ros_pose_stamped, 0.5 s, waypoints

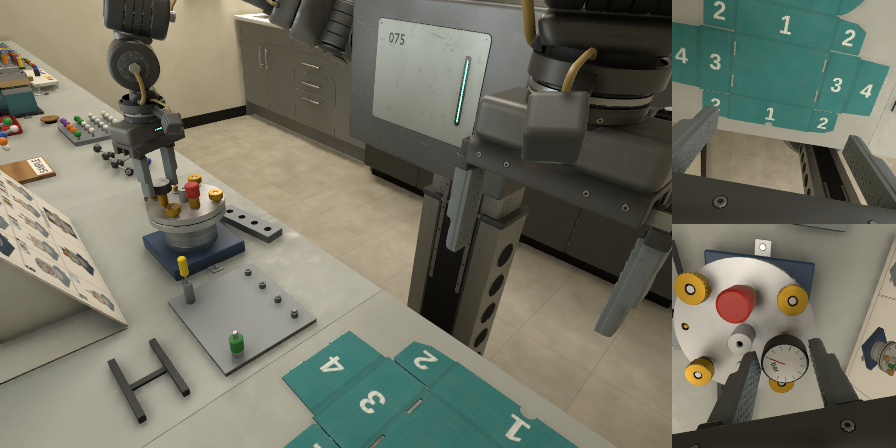R 490 -280 164, 0 0 -100, 93 38 0, 44. L 424 346 323, 0 0 -100, 0 -100 0, 110. Base. Camera 697 438 517, -56 -63 -53, -76 65 3
right_pose: {position: {x: 0.4895, y: -0.2797, z: 0.1645}, orientation: {x: 0.559, y: 0.829, z: 0.000, w: 0.000}}
right_gripper: {position: 0.0436}
left_pose: {position: {x: 0.4238, y: 0.3456, z: 0.3234}, orientation: {x: 1.000, y: 0.000, z: 0.000, w: 0.000}}
left_gripper: {position: 0.1100}
base: {forward: 0.0000, left: 0.0000, turn_left: 0.000}

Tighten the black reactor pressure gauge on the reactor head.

right_pose: {position: {x: 0.4897, y: -0.2797, z: 0.1643}, orientation: {x: 0.556, y: 0.831, z: 0.000, w: 0.000}}
right_gripper: {position: 0.0057}
left_pose: {position: {x: 0.4239, y: 0.3455, z: 0.3234}, orientation: {x: 1.000, y: 0.000, z: 0.000, w: 0.000}}
